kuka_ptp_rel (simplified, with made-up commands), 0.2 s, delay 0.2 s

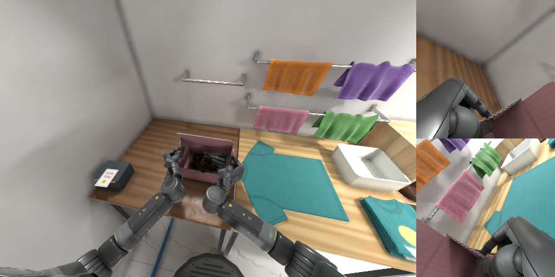R joints 26 7 -64 93 -53 -89 173, 510 -30 910, 96 24 -15, 23 -97 -13, 0, tips 14 39 125, 16 54 126, 7 45 63, -11 43 56, -22 42 51. L joints 6 21 -30 107 -50 -56 163, 531 207 917, 94 -33 -11, -31 -94 13, 0, tips 16 -38 124, 17 -52 126, 6 -45 63, -10 -43 56, -22 -41 51. Torso joints 328. Base. Head 8 42. Camera 80 13 1425, 72 10 -68, 14 -99 0

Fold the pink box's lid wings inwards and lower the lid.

R: PTP_REL {A1 -1.23, A2 0.06, A3 0.76, A4 0.27, A5 -1.05, A6 1.20, A7 -0.22}
R: GRIP(0.1)
L: PTP_REL {A1 -1.19, A2 -1.10, A3 1.47, A4 -0.54, A5 -1.60, A6 2.30, A7 0.05}
